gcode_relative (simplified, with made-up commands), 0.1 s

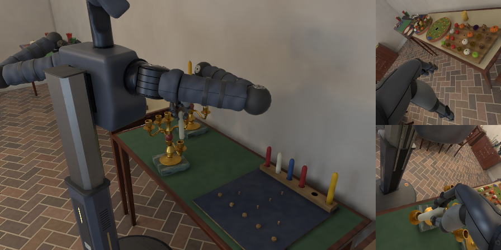R 284 -136 340, 2 -3 -100, -48 88 -4, 13, tips 15 31 124, 24 57 125, 6 61 125, -10 43 56, -22 42 51. L 200 580 423, 0 0 -100, -62 -78 0, 96, tips 15 12 123, 21 -106 124, 4 -106 125, -13 -107 122, -28 -104 102. Camera -570 -929 889, 67 59 -45, 65 -76 -3

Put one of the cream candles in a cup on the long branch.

T1 G91 G1 X-0.4 Y0.5 Z-1.1 A0.0 B-0.1 C0.2 S0.0
